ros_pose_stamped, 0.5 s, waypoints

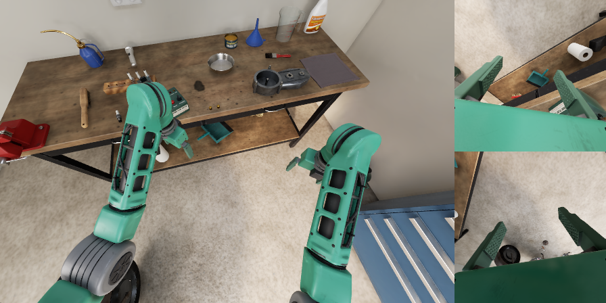R 525 -161 949, 0 0 -100, 0 -100 0, 104. L 405 304 981, -1 0 -100, 12 99 0, 102. Camera 254 26 1501, 38 18 -91, 44 -90 0
right_pose: {position: {x: 0.5252, y: -0.1612, z: 0.9489}, orientation: {x: 1.000, y: 0.000, z: 0.000, w: 0.000}}
right_gripper: {position: 0.1040}
left_pose: {position: {x: 0.4049, y: 0.3039, z: 0.9814}, orientation: {x: -0.060, y: -0.998, z: 0.002, w: 0.003}}
left_gripper: {position: 0.1021}

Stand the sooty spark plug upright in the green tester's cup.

right_pose: {position: {x: 0.5255, y: -0.1607, z: 0.9487}, orientation: {x: 1.000, y: 0.000, z: 0.000, w: 0.000}}
left_pose: {position: {x: 0.4462, y: 0.4087, z: 0.9744}, orientation: {x: -0.323, y: -0.947, z: 0.000, w: -0.001}}
left_gripper: {position: 0.0373}
